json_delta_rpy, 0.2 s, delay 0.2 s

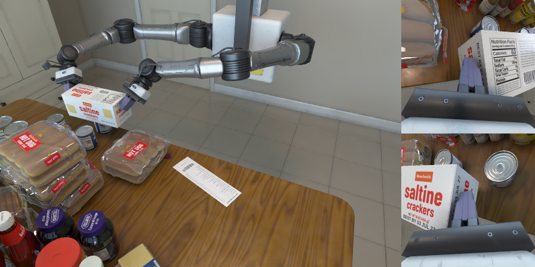R 573 -573 154, 59 46 -66, 36 -88 -30, 0. L 553 -303 153, 67 -35 -66, -20 -94 29, 0. Base. Camera 1218 371 723, -70 -36 -62, -45 89 -1

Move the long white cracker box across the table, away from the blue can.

{"right": {"position": {"x": 1.1, "y": 11.2, "z": 30.8}}, "left": {"position": {"x": 1.5, "y": 11.5, "z": 30.8}}}
